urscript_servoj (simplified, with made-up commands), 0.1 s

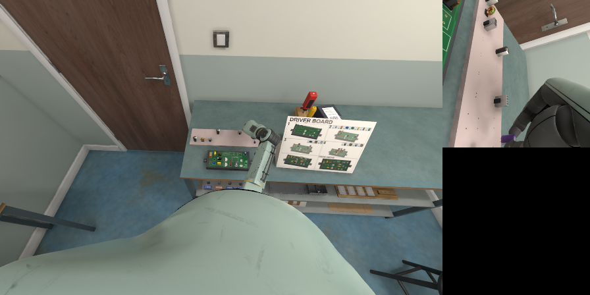R joints 10 19 77 35 -56 -93, 747 -25 82, 53 -22 -82, 47 88 7, 0, tips 20 43 148, 22 70 151, 8 53 76, -13 51 68. Torso joints 752. Base. Camera 98 16 899, 52 12 -84, 23 -97 0
servoj([0.1811, 0.3281, 1.3503, 0.6146, -0.9790, -1.6184])
rq_move(255)
set_thumb([0.020, 0.043, 0.148])
set_index([0.022, 0.070, 0.151])
set_middle([0.008, 0.053, 0.076])
set_ring([-0.013, 0.051, 0.068])
set_torso([0.752])
set_base([0.000, 0.000, 0.0000])

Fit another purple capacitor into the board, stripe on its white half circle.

servoj([0.1160, 0.2094, 1.5203, 0.4027, -0.8916, -1.3152])
set_thumb([0.020, 0.052, 0.146])
set_index([0.023, 0.060, 0.147])
set_middle([0.008, 0.054, 0.075])
set_ring([-0.014, 0.051, 0.067])
set_base([0.000, 0.000, 0.0005])
